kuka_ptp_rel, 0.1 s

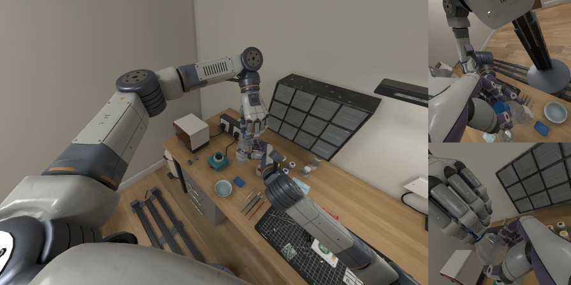R joints 34 28 -59 124 -11 -58 130, 529 40 312, 42 85 -33, 90 -43 5, 47, tips 19 11 125, 20 73 126, 3 73 126, -13 71 121, -27 66 109. L joints 97 20 -89 68 132 -100 -95, 526 53 380, 1 -1 -100, 85 52 0, 18, tips 21 -31 124, 21 -63 125, 4 -65 124, -12 -61 122, -27 -62 109. Torso joints 763. Base. Head 20 45. Camera 126 29 717, 66 24 -71, 34 -94 0

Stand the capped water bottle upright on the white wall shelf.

R: PTP_REL {A1 0.02, A2 -0.12, A3 -0.06, A4 0.01, A5 -0.07, A6 -0.13, A7 -0.05}
R: GRIP(32.1)
L: PTP_REL {A1 -0.03, A2 0.12, A3 0.15, A4 0.28, A5 -0.03, A6 -0.36, A7 -0.54}
L: GRIP(0.5)
